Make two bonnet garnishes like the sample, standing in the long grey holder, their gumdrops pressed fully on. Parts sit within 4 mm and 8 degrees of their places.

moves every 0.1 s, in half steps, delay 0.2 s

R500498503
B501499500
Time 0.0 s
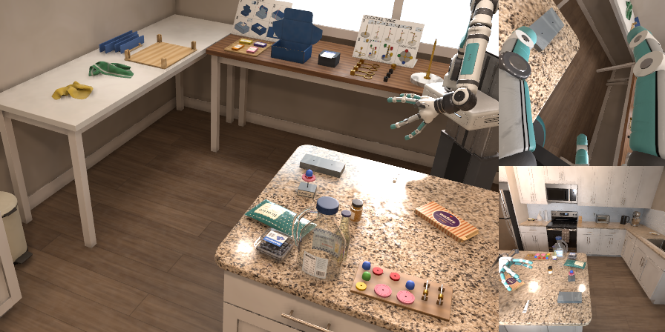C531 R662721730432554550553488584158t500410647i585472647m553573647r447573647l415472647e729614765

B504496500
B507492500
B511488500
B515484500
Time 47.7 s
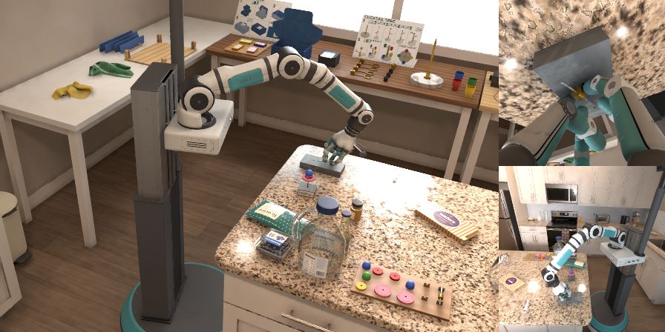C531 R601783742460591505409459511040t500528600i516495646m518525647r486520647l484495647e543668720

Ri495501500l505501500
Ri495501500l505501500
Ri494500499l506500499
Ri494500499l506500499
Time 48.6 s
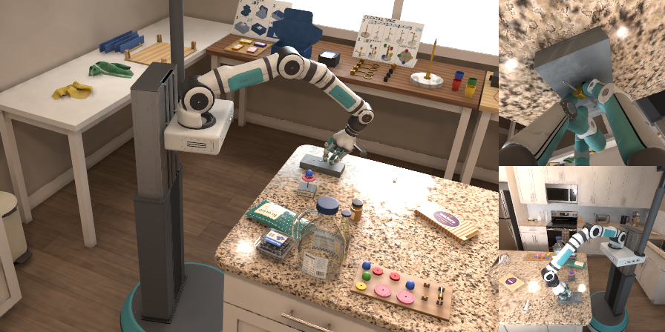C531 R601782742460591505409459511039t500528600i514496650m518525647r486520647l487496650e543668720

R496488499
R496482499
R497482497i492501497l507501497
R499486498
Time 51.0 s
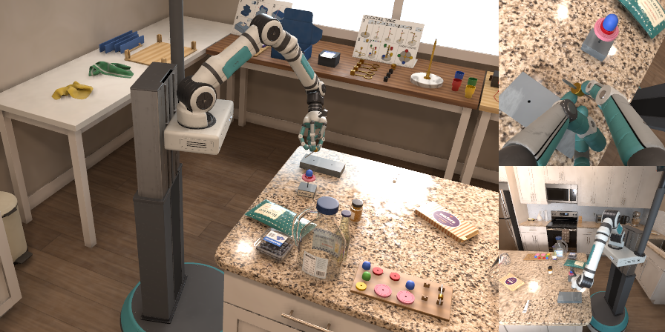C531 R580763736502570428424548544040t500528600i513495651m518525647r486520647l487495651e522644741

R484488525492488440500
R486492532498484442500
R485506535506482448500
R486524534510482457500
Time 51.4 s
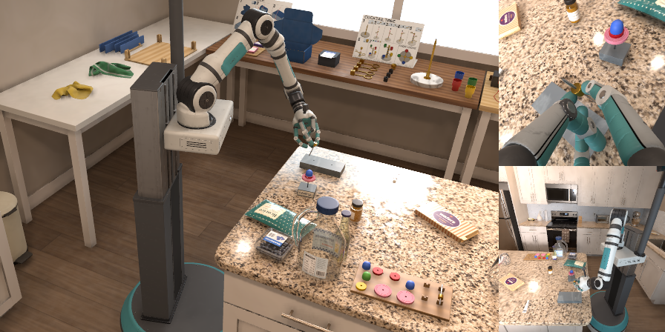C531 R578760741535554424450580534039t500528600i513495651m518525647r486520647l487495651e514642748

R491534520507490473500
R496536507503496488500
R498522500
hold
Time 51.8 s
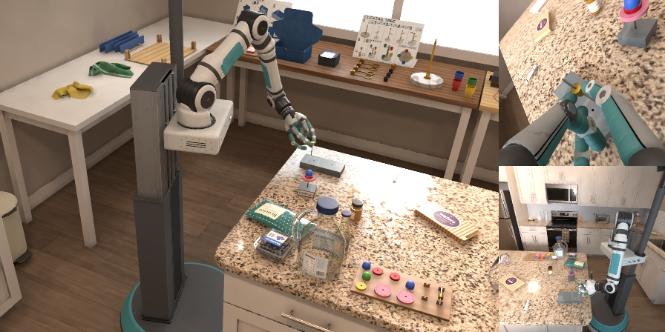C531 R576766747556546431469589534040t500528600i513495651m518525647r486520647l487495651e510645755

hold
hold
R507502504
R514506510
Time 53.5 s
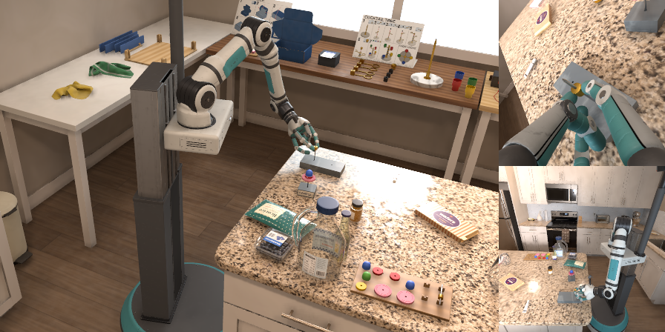C531 R581772750556546431469589534039t500528600i513495651m518525647r486520647l487495651e514652758

R499512498
R499514498
R497516497
R496514499
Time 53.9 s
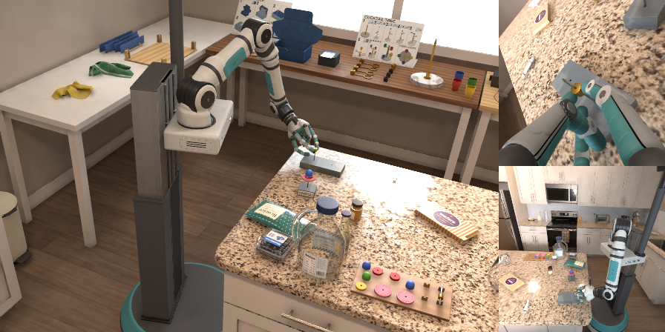C531 R581774750556546431470589534040t500528600i513495651m518525647r486520647l487495651e514654759

R498508500
hold
hold
Ri505499501l495499501
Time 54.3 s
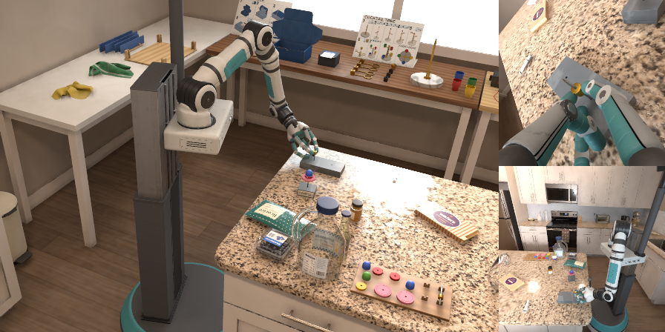C531 R581777750556546431469589534039t500528600i513495651m518525647r486520647l487495651e515657760

hold
Ri505499501l494499501
Ri505499500m499500499l495499500
Rl497499500
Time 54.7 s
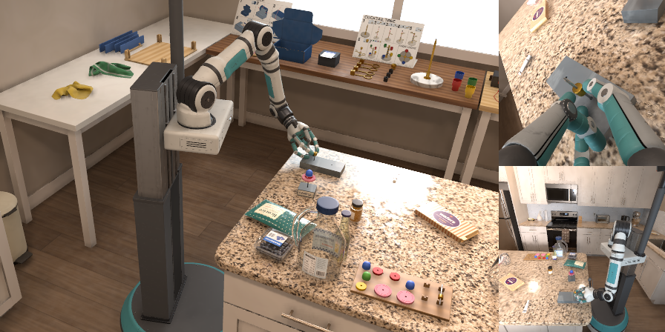C531 R581777750556546431469589534039t500528600i516494651m518525647r486520647l484494651e515657760

Ri501500499l500500499
Ri498500499l502500499
Rm501500501
hold
hold
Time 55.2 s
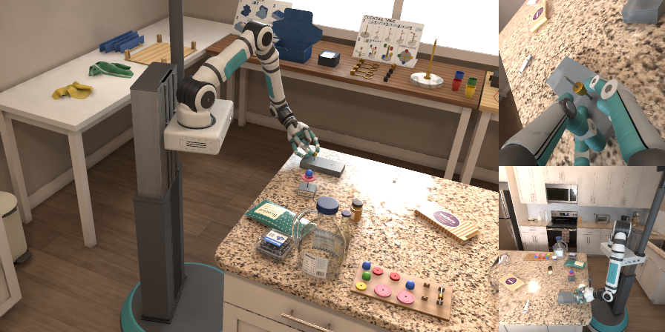C531 R581778750556546431469589534039t500528600i518494651m517524646r486520647l482493651e515657760

hold
R489484510
R481466518
R477444519504506501500i504499500l497500500
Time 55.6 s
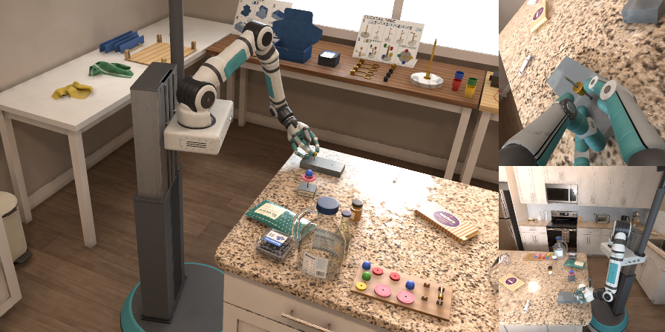C531 R580777750556546431469589534039t500528600i517494650m518524647r486520647l482493650e515657760

R479426511510514502500i505499500l495499500
R486404490519526505500i505499500
R495390468531534508500i505499500l495499500
R494384455539538509500i505499500
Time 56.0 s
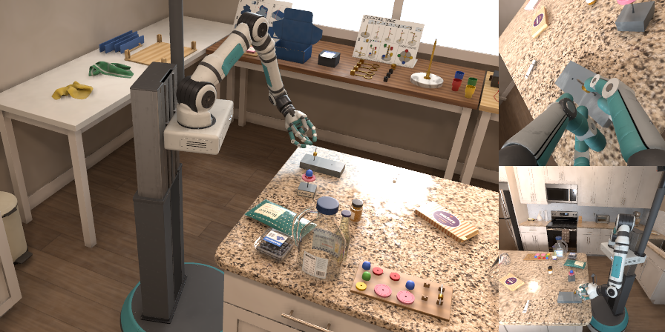C531 R576764754551550430471587541039t500528600i520493650m518524647r486520647l480493650e510648758

R487384452543540510500i503499499l498500499
R480388456547540509500i501500499
R473396460551538508500i499500499l500500499
R471406466550532506500i498501498l501500498
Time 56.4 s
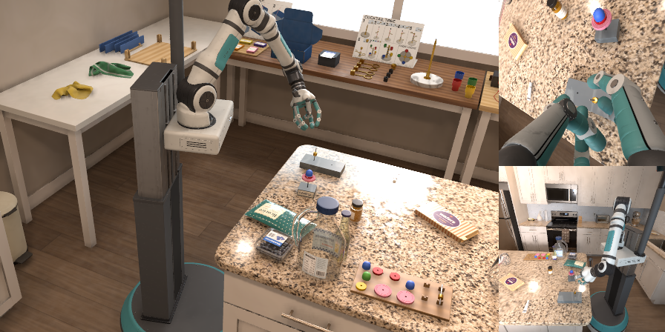C531 R574740745528573438481568571039t500528600i524492650m518524647r486520647l476492650e502626739

R474416473544526505500i498501498l502500498
R480438483534518502500i498501498l502501498
R486460490525512500500
R493480494512506501500
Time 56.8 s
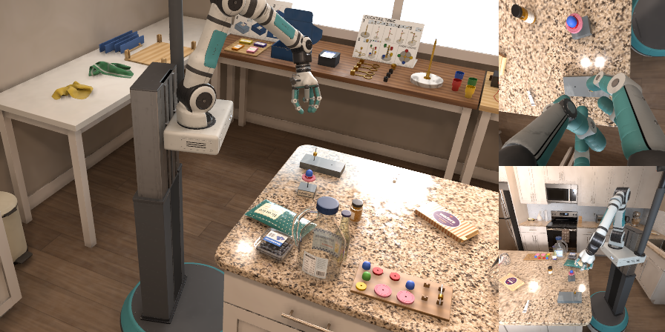C531 R568722739513592463497538593039t500528600i522493648m518524647r486520647l478493648e487612718

R497492497
hold
hold
hold
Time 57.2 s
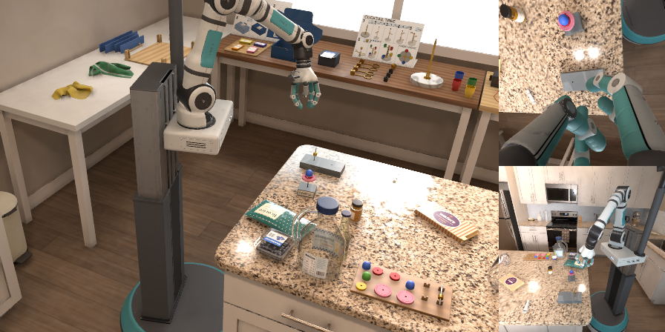C531 R567718739512595470500530595039t500528600i521493647m518524647r486520647l479493647e482610713

hold
hold
R497500497
hold
hold
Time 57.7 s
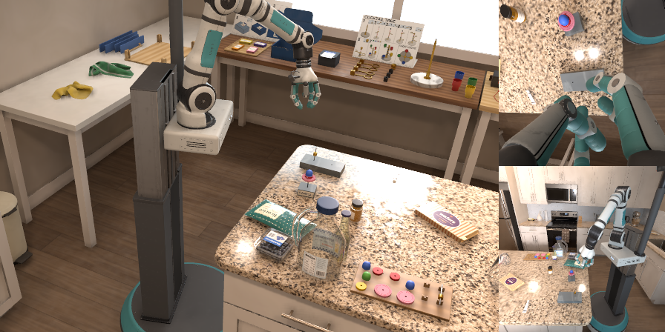C531 R567718739512595470500530595039t500528600i521493647m518524647r486520647l479493647e482610713

R499498498
hold
B500499500
B499495500
B497488500
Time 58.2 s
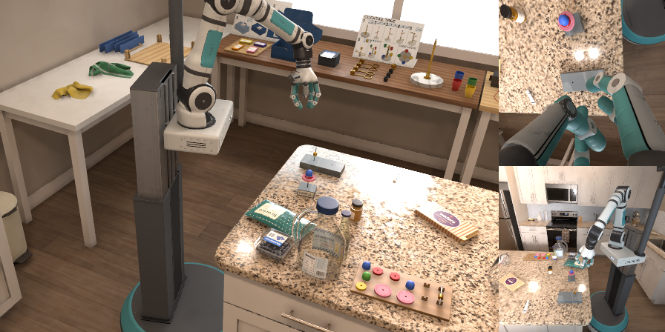C531 R567719739512595470500530595039t500528600i521493647m518524647r486520647l479493647e482610713

B495482500
B493476500
B492470500
B491465500
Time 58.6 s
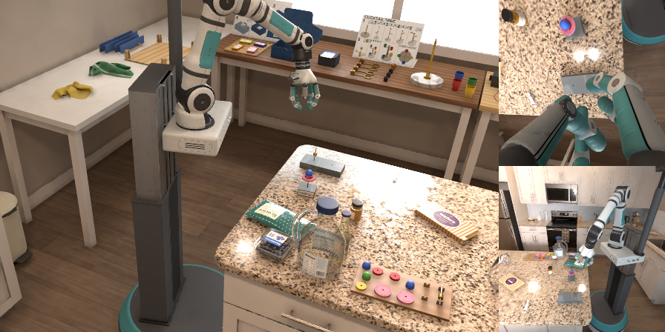C531 R565719735512595470500531595039t500528600i521493647m518524647r486520647l479493647e480610709

B490461500
B489456500
B487451500
B486447500
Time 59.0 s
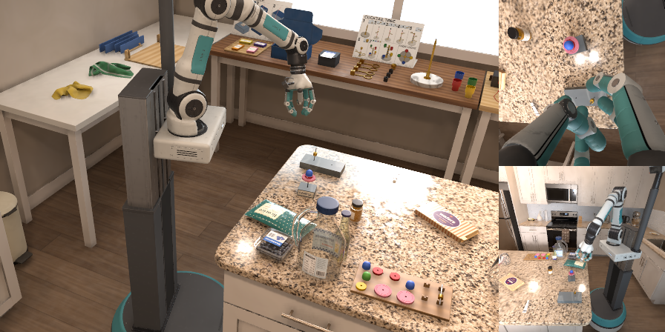C531 R559719720512595470500530595039t500528600i521493647m518524647r486520647l479493647e474610695

B485444500
B485441500
B484438500
B483436500
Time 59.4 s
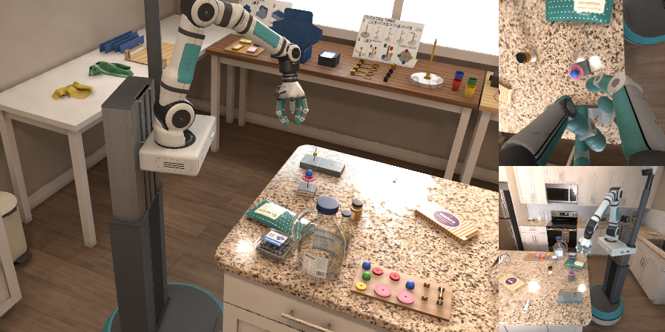C531 R550718699512595470500530595039t500528600i521493647m518524647r486520647l479493647e465610673

B483434500
B483434499
B483433499
B483434500
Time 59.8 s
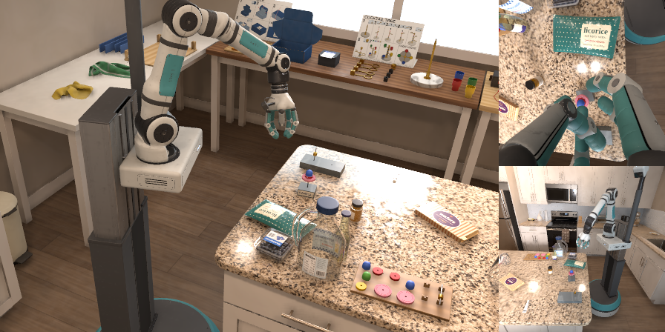C531 R538719672512595470500530595039t500528600i521493647m518524647r486520647l479493647e453610647

B483434500
B483436500
B484438500
B484440500
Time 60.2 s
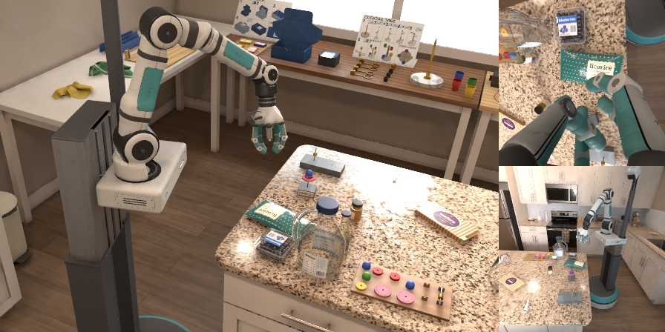C531 R527719645512595470501530595039t500528600i521493647m518524647r486520647l479493647e442610619

B485443500
B486447500
B487451500
B488455500
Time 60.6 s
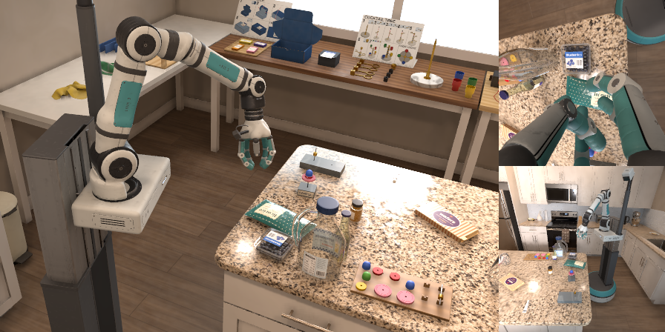C531 R516719619512595470501530595039t500528600i521493647m518524647r486520647l479493647e431610594

B490459500
B491464500
B492470500
B494476500
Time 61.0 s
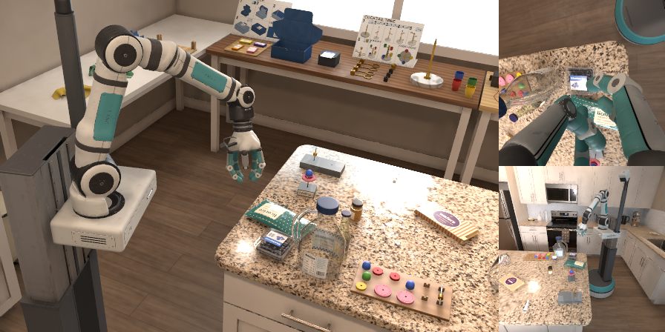C531 R508718600512595470501530595039t500528600i521493647m518524647r486520647l479493647e423610575

B495481500
B496487500
B498493500
B501498500
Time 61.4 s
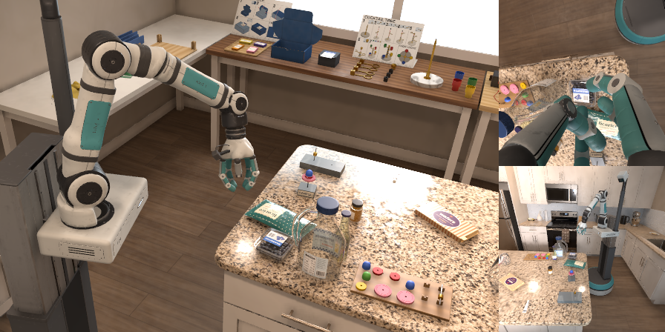C531 R503718590512595470501530595039t500528600i521493647m518524647r486520647l479493647e418610564

B506499500
B513497500
B519494500
B525491499
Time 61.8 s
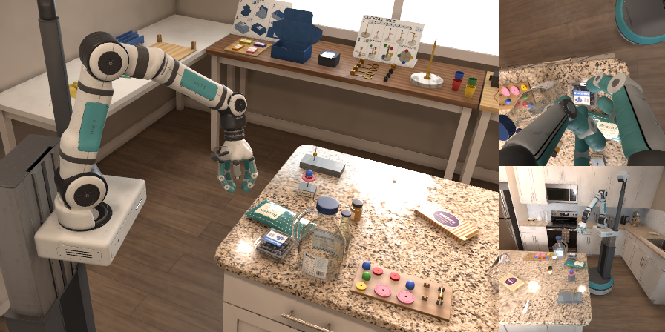C531 R503718588512595470501530595039t500528600i521493647m518524647r486520647l479493647e419610563

B531490499
B536489499
B540487499
B544486499
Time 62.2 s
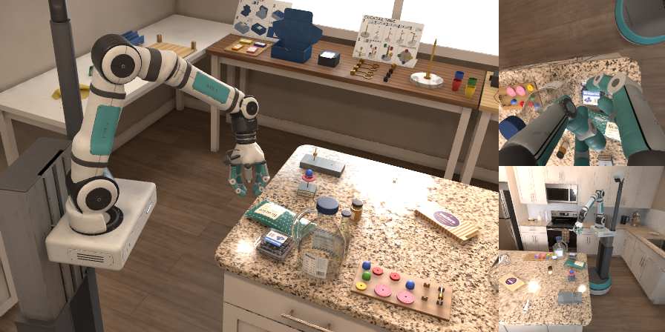C531 R513718583512595470501530595039t500528600i521493647m518524647r486520647l479493647e428610557

B548485500
B551484500
B553483499
B554483499
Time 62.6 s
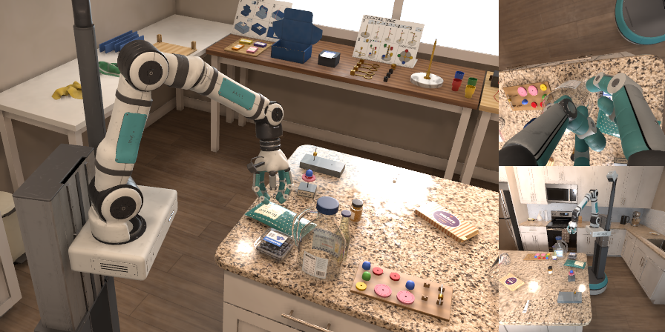C531 R531718574512595470501530595039t500528600i521493647m518524647r486520647l479493647e446610549

B554483499
B554484499
B553484499
B551484499
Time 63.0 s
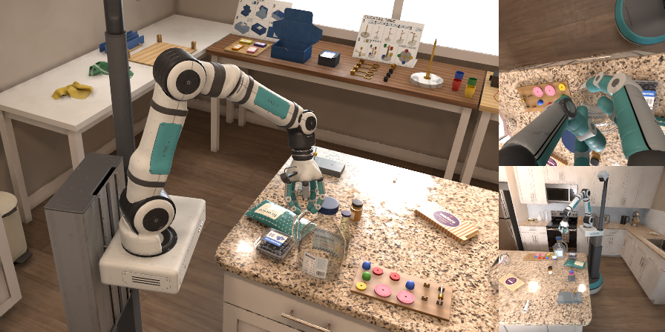C531 R556719561511595470501530595039t500528600i521493647m518524647r486520647l479493647e474610535

B548485499
B545486499
B541487499
B536488499
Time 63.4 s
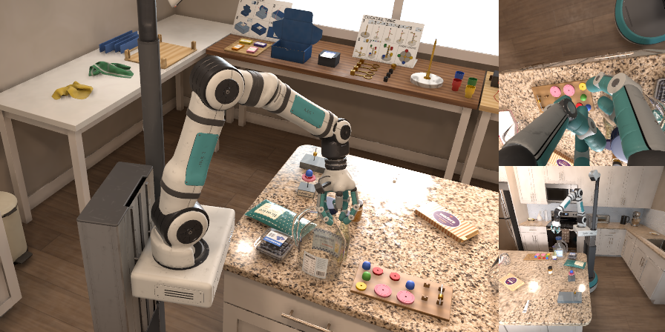C531 R575719552511595470501530595039t500528600i521493647m518524647r486520647l479493647e489610527

B531490500
B526492500
B520494500
B514496499
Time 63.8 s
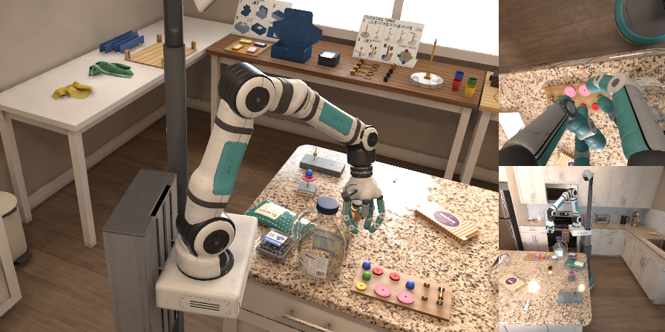C531 R590719544511595470502530595039t500528600i521493647m518524647r486520647l479493647e505610519

B507498500
hold
hold
hold
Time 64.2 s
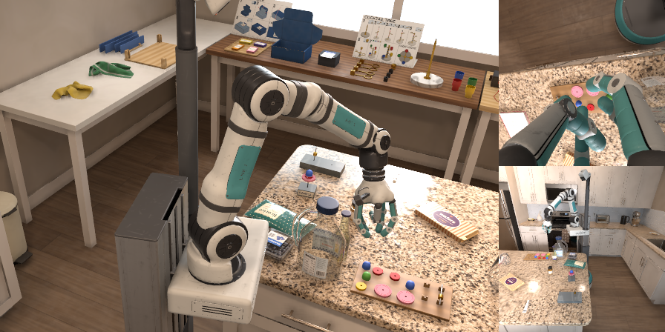C531 R596719541511595470502530595039t500528600i521493647m518524647r486520647l479493647e511610516

hold
hold
hold
hold
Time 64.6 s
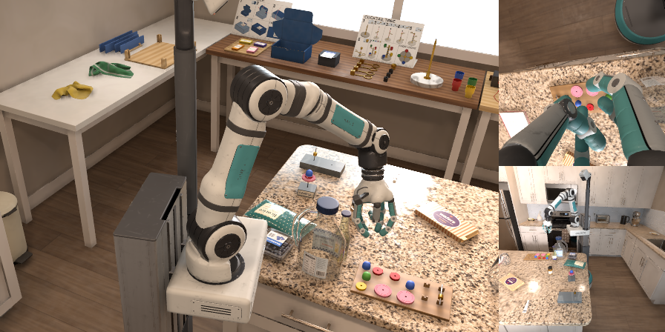C531 R596718541511595470502530595039t500528600i521493647m518524647r486520647l479493647e511610517

hold
hold
hold
R506510510511500498500
R517524522521500499500
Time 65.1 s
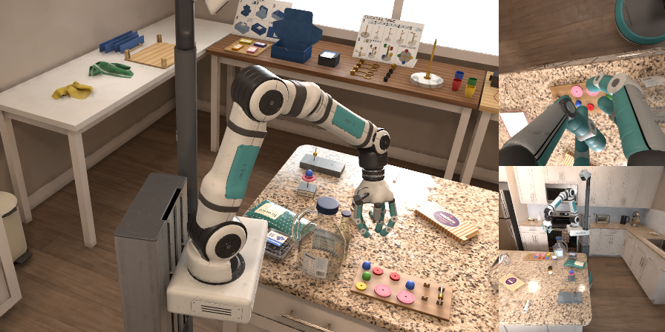C531 R596719541511595470502530595039t500528600i521493647m518524647r486520647l479493647e511610517

R537536535534500495500
R558544544543502491500
R579542541546508486500
R596538530545514484500
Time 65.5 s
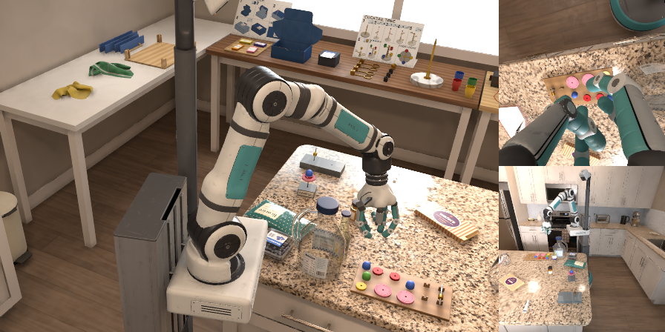C531 R600724546513598484502516599039t500528600i521493647m518524647r486520647l479493647e514611517

R605536516538516486500
R608536504531518491500
R606542496526520496500
R603550489524518501500
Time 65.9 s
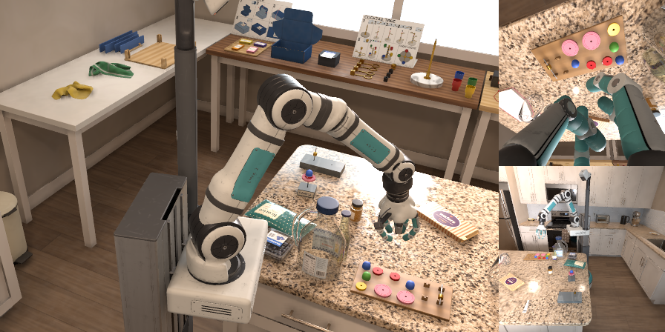C531 R620733555522597513511485598039t500528600i521493647m518524647r486520647l479493647e527616518

R597560488524516512500
R591568488523514518500
R581576488524510520500
R569582487527508518500
